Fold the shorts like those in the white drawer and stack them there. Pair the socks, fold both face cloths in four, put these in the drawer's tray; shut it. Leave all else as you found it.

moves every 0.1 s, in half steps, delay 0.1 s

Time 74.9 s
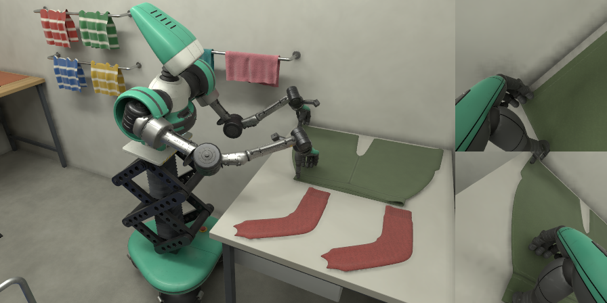C529 R570681541500600501546499589070t515504624i521590626m504589625r488590621l472592608e481644500 L588681636501600501446502416069t515495624i521411626m504411625r487411622l473409608e503677632

hold
hold
R500502500 L498502500
R500504500 L498504500
R500506500 L500506500
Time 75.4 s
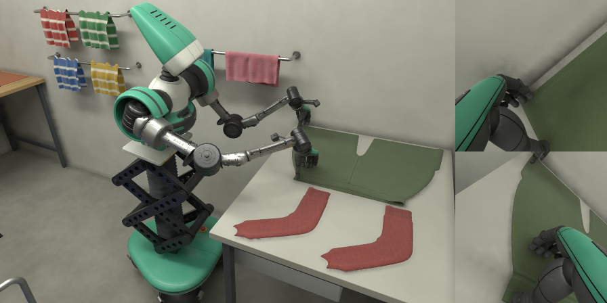C529 R570682541500600501546498589070t515504624i521590626m504589625r488590621l472592608e481644500 L588682636501600501446502416069t515495624i521411626m504411625r487411622l473409608e503677632

R500506500 L500506500
R500506500 L500506500
R499506502 L500506500
R498506500m500501500 L500506500
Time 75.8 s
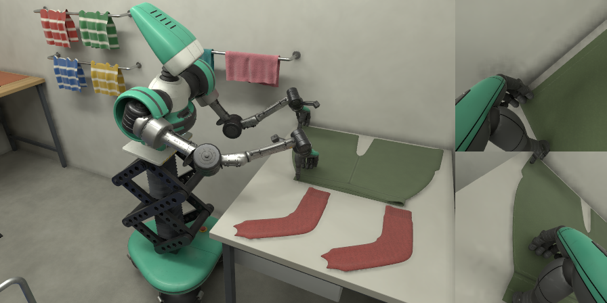C529 R570683541501600501546498589070t515504624i521590626m504589625r488590621l472592608e481644500 L588683636501600501446502416069t515495624i521411626m504411625r487411622l473409608e502677632

R500506500 L500506500
R500506500 L500506500
L500506500
Ri500500499 L500508500
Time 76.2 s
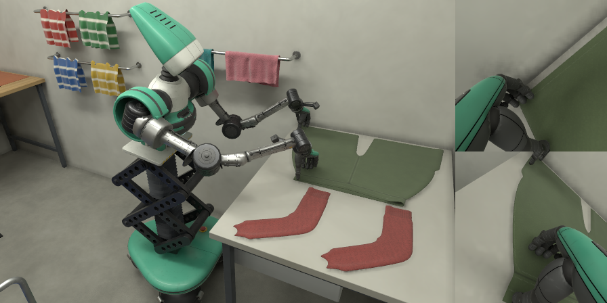C529 R570683541501600501546499589070t515504624i521590626m504589625r488590621l472592608e481644500 L588684636501600501446502416069t515495624i521411626m504411625r487411622l473409608e501678632

L500508500
Rt500501500m500502500 L500506500
L500506500
R500508500
Rm499502500 L500506500
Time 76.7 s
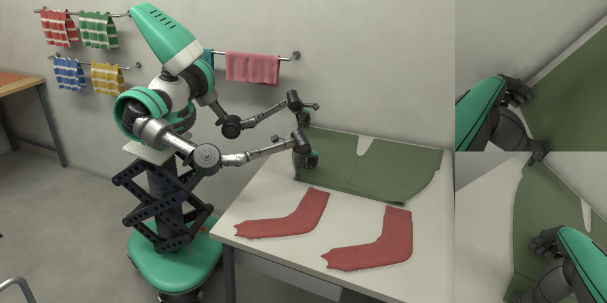C529 R570683541501600501546499589070t515504624i521590625m504589625r488590621l472592608e481644500 L588685636501600501446502416070t515496624i521411626m504411625r487411622l473409608e501678632

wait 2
Rt500506500i500496500m500499500r500494500l500495501 Lt500499500i500499500r500503500l500503501
R500506500t501514500i500492501m500497500r500493500l500493501 L502508500t501485500i500506500m500504500r500505500l500505501
Rt501522499i500488500m500494500r500494500 Lt502471497i499513499m500508499
Rt501518499m500494500r500495500l500496500 Lt503461493i499519499m500511499r500503500l500503500
Rt501512499i500492500m500493500r500494500l500495500 Lt503463490i500520497m500514498r500506500l500506500
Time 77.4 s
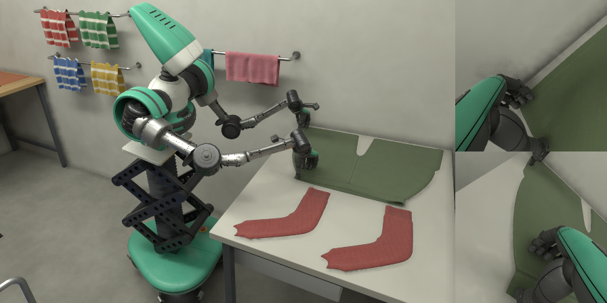C529 R570683541501600501546499589056t515514624i521583625m504587625r488584621l472585609e481644500 L588685636501600501446501416056t515486624i521416626m504415625r487415622l473413610e501678632

Rt500505500i500494500m500493500r500492500l500492500 L500506500t501481494i500516497m500513499r500511500l500511500
Rt500501500i500496500l500495500 Lt499496499i500508499m500507500r500509500l500508500
Rt500495501i500501500m500498500r499500500l500501500 Lt498515505i500495501m500498501r500502500l499500500
Rt500489501i500506500m500502500r499506500l500506500 Lt497529507i500485502m500491502r500494500l500493500
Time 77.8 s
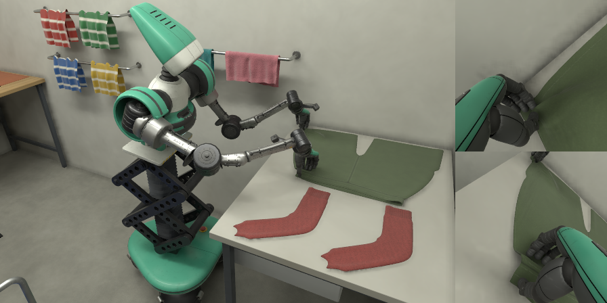C529 R570683541501600501546498589038t516524624i521575625m504579625r488576622l472577609e481645500 L588686636501600502446502416007t518455617i521435623m504429623r488425622l473423610e501678632

Rt499488501i500507500m500504500r500507500l500506500 Lt498530506i500483502m500489502r500492500l500493500
Rt499488500i500506500l500504500 Lt499526502i501485501m500490501l500495499
Rt500490500i500504500 Lt499521501i501490501m500492501
R500508498t500492500i500501500 Lt500518500i501494500m500494500l500499500
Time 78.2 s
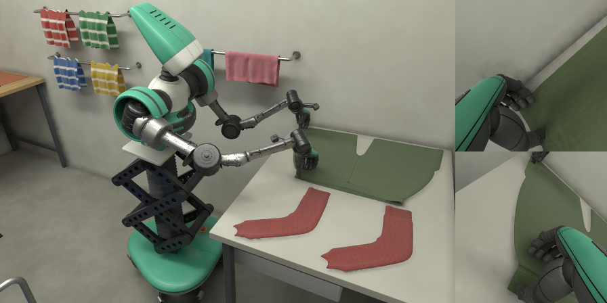C529 R570683541501600501546498589052t515515624i521581625m504582625r488582622l472584609e481644500 L588685636502600501446502416047t515481624i521419625m504420625r487418622l473416609e501678632

Rt500494500 Lt500514500i500497500
Rt500504500i500498500r500496500l500496500 Lt500499500i500503500m500503500r500502500l500503500
Rt501516499i500493500m500497500r500495500l500495500 Lt500494500m500505500
Rt502528496i500487499m501493499 Li500504500m500505500
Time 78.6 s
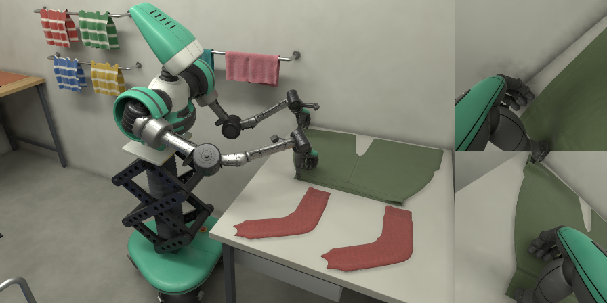C529 R570683541501600501546499589056t515511624i521582625m504582625r488580622l472582610e481645500 L588685636501600501446501416064t514495624i521415626m504416625r488418622l473417609e501678632

R500508500t503533493i500484498m501491499r500497500l500497500 Lt501493501i500504500
Rt502518496m500492499r500494500l500495500 Lt501497501i499500500r500502500l500501500
Rt500503500i500494499m500494500r500492500l500492500 L500508502t502483499i499507499m500504499r500505500l500503500
Rt499494503i500498500m500496500r500491500l500491500 Lt503467494i499515498m500508498l500503500
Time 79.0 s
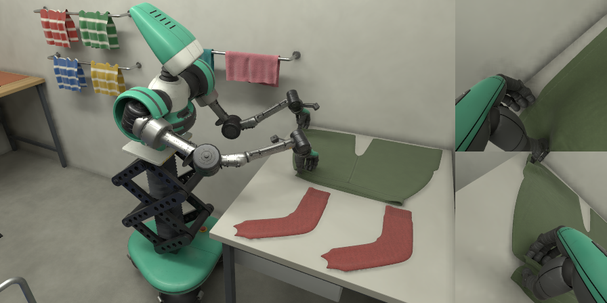C529 R570683541501600502546498589015t517541619i521568624m504574624r488576622l472578609e481645500 L588685636501600501446501416058t514492624i521418626m504420625r488419622l473418609e501678631

R500506498t499492503i500499501m500497501 Lt504453486i500523495m500513497l500503500
R500508498t499493503i500500501m500499501r500496500l501496500 Lt503467489i500518496m500513498r500507500l500507500
R500508498t499493502m500499501r500497500l501497500 Lt501490497i500510498m500510499r500511500l500511500
Lt499507505i500502501m500506501r500511500l500511500
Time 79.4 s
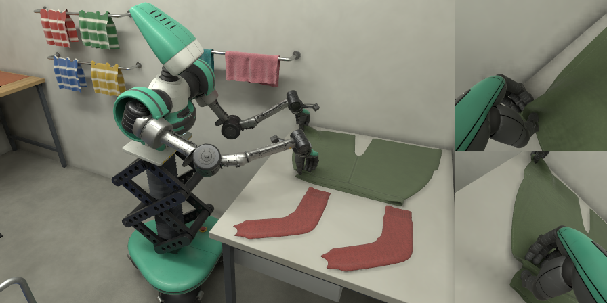C529 R570683541501600502546498589018t516535622i521566624m504570624r488567622l472569609e481645500 L588686636501600501446501416003t518452615i521438622m504431623r488425622l473423609e501678632

Rr500498500l500498500 L502504500t498511506i500500501r500509500l500509500
Rt499495502 L502506500t498511505i500499501r500506500l500506500
Ri500501501 Lt499508504i500499502m500502501r500505500l500505500
R500508498t499495501 L500508498t499509503i500498502m500501501
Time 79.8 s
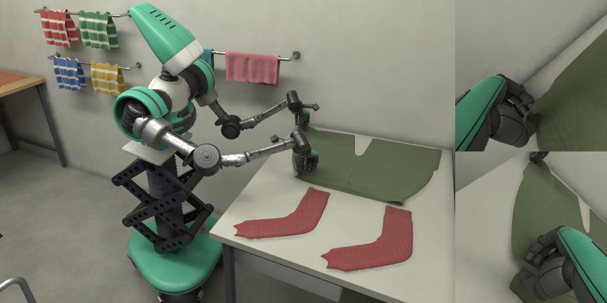C529 R570683541501600502546498589020t516533623i521567625m504569625r488564622l473566609e481645500 L588686637501600502446502416006t516459620i521439623m504437624r487437622l473436609e501678632

Rm500499500r500499500 Lr500503499l500503500
Rt500495501i500502500m500500501r500501500l500501500 Lt499509502i500496501m500499500r500500499l500500501
Rt500491501i500505500m500503500r500506500l500506500 L501508498t499514503i500491501m500493501r500492500l499492501
Rt500487501i500509500m500507500r500512500l500512500 Lt499520503i501485501m500487500r500486501l500487501
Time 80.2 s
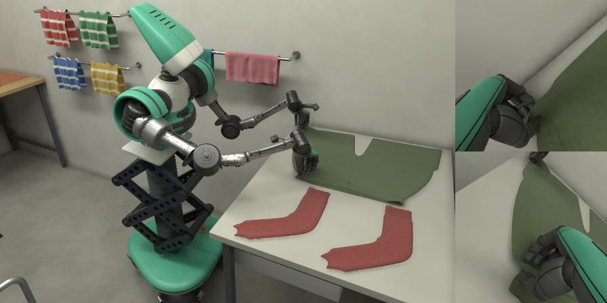C529 R570683541501600502546498589022t515531623i521567625m504569625r488564622l473566610e481645500 L588686637502600502446502416009t516462621i520439624m504438625r487441621l473439609e501678632

Rt500486501i500509500m500508500r500512500l500512500 Lt500520503i501485501m500486500r500483500l499484500
R500508498t500487501i500508500m500507500r500508500 Lt500520502i500490500l501489499
Rt500488501i500506500m500505500 L500510498t501518501i500496500l500494499
R501508498t500489501l500501500 L500508498t501517501i500499500
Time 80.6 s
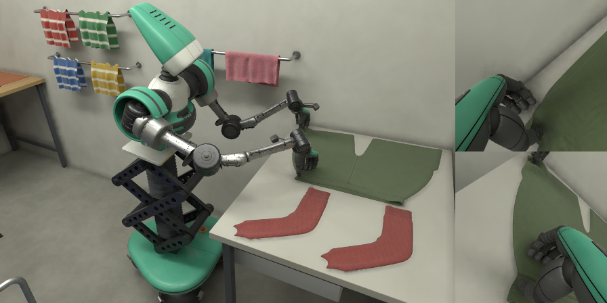C529 R570683541501600501546498589040t515521623i521576625m504577625r488577622l472579610e481645500 L588685637502600501446502416037t515475623i521423625m504423625r487423622l472422610e501678632

Rt500490501 Lt501515501l500499500
Rt500500501i500501500r500497500l500497500 Lt500500501i500501500r500505500l500504500
Rt500515499i500493500m500497500r500496500l500496500 Lt501484499i500506500m500503500l500505500
Rt502531493i500484498m500492499 L500508498t500498500i500501500m501500500r500502500l500502500
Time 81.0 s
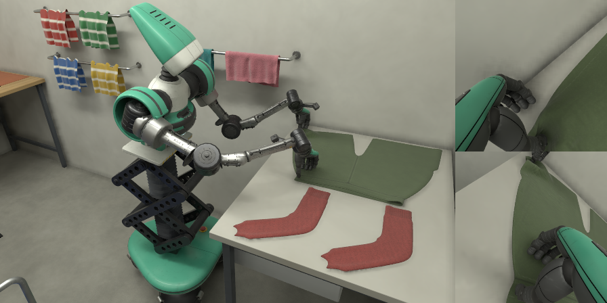C529 R570683541501600501546499589048t515516624i521580625m504579625r488576622l472578610e481644500 L588685636501600501446501416049t515486624i521423625m504422625r487424621l473422609e501678631

Rt504544483i500477495m500488497 Lt502483497i500509499m500505499r500503500l500503500
R500506500t504535485i500480495m500487497r500495500l500495500 Lt500500501i500501500m500502500r500501500l500501500
R500504500t501513495i500489497m500491499r500493500l500493500 Lt501495500i500503500r500504500l500503500
Rt500500502i499492499m500495501r500492500l500492500 Lt502485497i500509498m500505499r500504500l500504500
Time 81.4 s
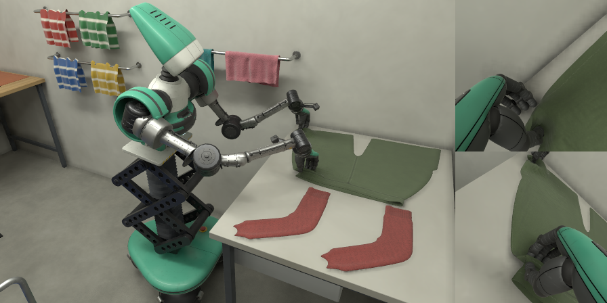C529 R570683541501600501546498589002t517550615i521564623m504568623r488573622l472575610e481645500 L588685636501600501446501416032t515475623i521429625m504426625r487427621l473425609e501678631

R500506500t500494504i499495500m500498501r500494500l500494500 Lt500505501i500499500m500501500r500499500l500499500
R500508500t499491505i500497500r500495500l500495500 Lt500509502
Rt500492504m500499501r500496500l500496500 Lt499515503
Rt500493503i500500501m500500501r500498500l500498500 Lt499511502i500500501m500502500r500501500l500501500
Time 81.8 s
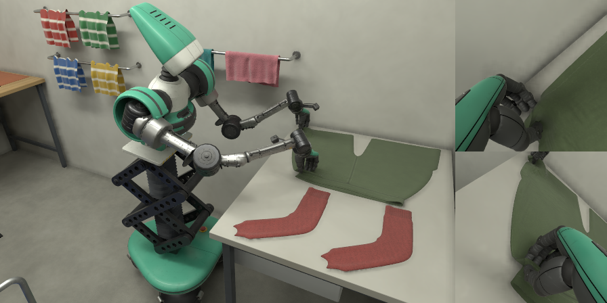C529 R570683541501600502546498589005t516544620i521563624m504565624r488564622l472566610e481645500 L588685636501600501446502416028t515472623i521429625m504428625r487428621l473426609e501678632

Rt499489503i500503501m500503501r500503500l500503500
Rt499484503i500507501m500505501r500508500l500508500 Lt500507501
Rt499483503i500508501m500506501r500508500l500509500
Rt500484502i500508501m500505501
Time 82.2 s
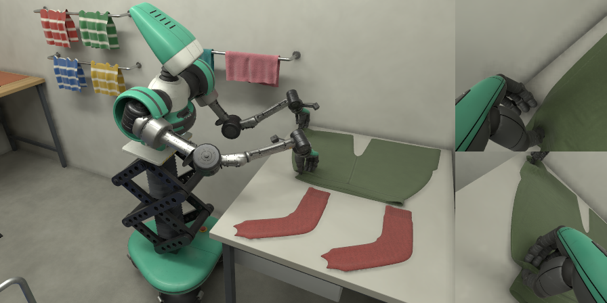C529 R570683541501600502546498589018t515534623i521566625m504568625r488567622l472569610e481645500 L588685636501600501446502416033t515478624i521429626m504429625r487429621l473426609e501678632

R500510498t500486501m500504500
R500510498t500487501i500504500r500501500
R500508498t500489501m500502500 Lt501505501
Rt500502500i500498499m500499500r500496500l501495500 Lt501501500i500502499m500499500r500504500l500504500
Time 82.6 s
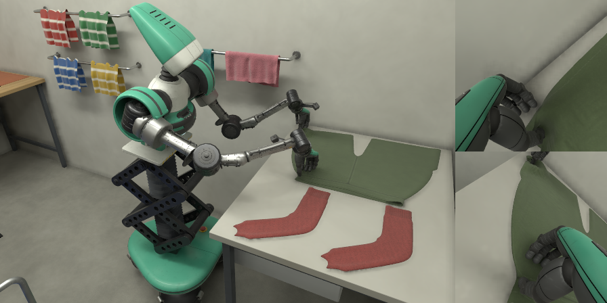C529 R570683541501600502546498589032t515525623i521571625m504572625r488571622l472573610e481645500 L588685637501600501446502416033t515478624i521429626m504429625r487429621l473427609e501678632

Rt502520496i500488498m500495499r500495500 L500508498t501490498i500507498m500502500r500506500l500507500
Rt504536487i500480495m500490497 Lt500498500i500502500m500501501r500502500l500501500
Rt505540481i499479493m500489496 L502506500t501492499i500503500m500501500r500503500l500502500
Rt503523489i499486495m500491498r500497500l500496499 Lt502481495i499509498m500505499r500503500l500503500
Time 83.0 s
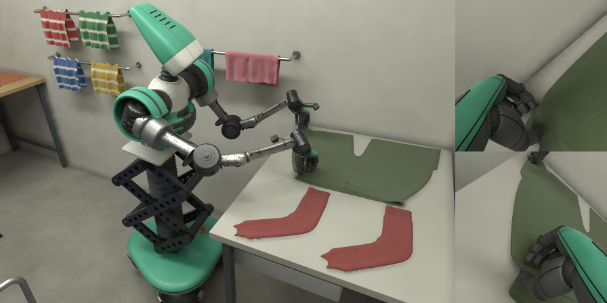C529 R570683541501600501546499589008t516541620i521561623m504567624r488567622l473569610e481645500 L588685636501600501446501416026t515473623i521434625m504430625r487433621l473431609e501678632

R500506500t501509497i499490497m500496500r500496500l500495500 L500506502t503478494i499512497m500506498
Rt501502501i500492499m500499501r500495500l500495500 L500506500t502488497i500508498r500503500l500504500
Rt500496503i500495499m500499501r500495500l500496500 L500504500t500500501i500502500m500503500r500504500l500504500
Rt500493504i500496500m500500501l500497500 Lt499504502i500500501m500501501r500504500l500504500
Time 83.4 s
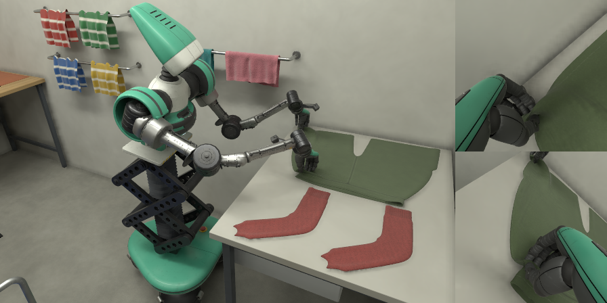C529 R570683541501600502546498589000t516547618i520561624m504562623r488562622l473563609e481645500 L588686636501600501446502416004t516458620i521441623m504436624r487437622l473435610e501678632

Rt500493503i500498500r500497500l500497500 L502506500t499506502r500503500
Rt500493503m500501501 Lt499507503r500503500l500503500
R500510498t500494502i501500500r500498500 Li500499500
Rt500495502r500500499 L500508500t499507502r500501500l500501500
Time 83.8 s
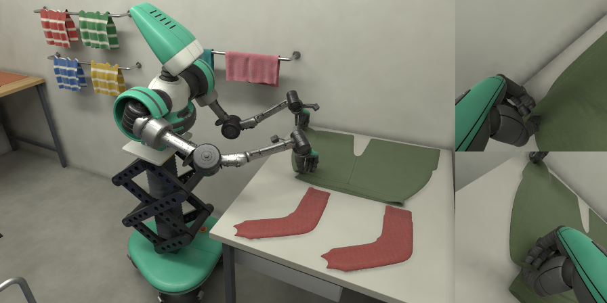C529 R570683541501600502546498589005t516540622i520560624m504562624r488558622l473560609e481645500 L588686636501600502446502416006t516460621i520441624m504437625r487441622l473439610e501678632

R500508498t500492502i500503501m500502501r500504500l500504500 Lt499509503i500497501m500499501r500497500l500497500
Rt499489502i500506501m500504501r500508500l500507500 Lt499511503i501495501m500498501r500493500l500493500
Rt499489502i500506501m500504501r500508500l500508500 Lt499512503i501494501r500493500l500493500
Rt500490502i500506501m500504501 L500508498t499513503i500496500r500495500l500495500
Rt500491502m500503501 Lt499515503m500499500
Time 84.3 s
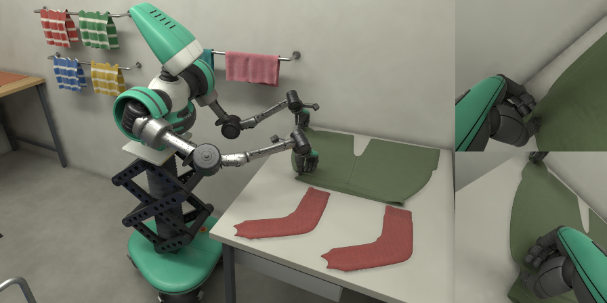C529 R570683541501600502546498589016t515533623i521564625m504564625r488566621l473567609e481645500 L588686637502600501446502416013t515463622i521435625m504435625r487435622l473433610e501678632

R500508498t500491502i500504501m500503501 Lt500515503
Rt500492501 L501508498t500514502
Rt500502500i500499500m500499500r500495500l500495500 Lt501504501m500501500r500504500l500504500
Rt501513497i500493498m500496499r500494500l500494500 Lt501493499i500503499m500503499r500506500l500505500
